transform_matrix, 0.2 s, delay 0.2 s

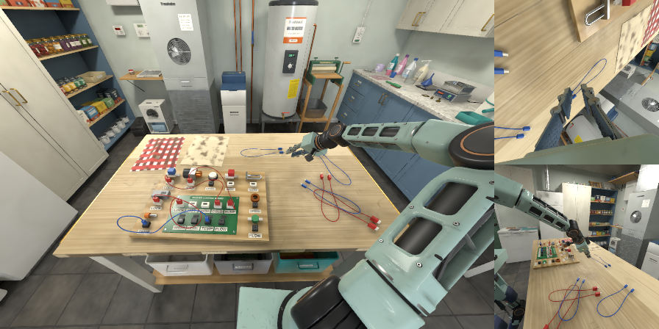R 673 -47 150, 54 41 -74, 3 86 51, 24. Base. Camera 3 140 674, 73 5 -68, 6 -100 0
matrix: -0.843 0.028 0.537 0.673 0.292 0.862 0.414 -0.047 -0.451 0.506 -0.735 0.150; gripper: 0.024
base: 0.000 0.000 0.000

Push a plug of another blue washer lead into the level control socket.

matrix: -0.760 -0.160 0.630 0.738 0.079 0.939 0.333 -0.148 -0.645 0.303 -0.701 0.136
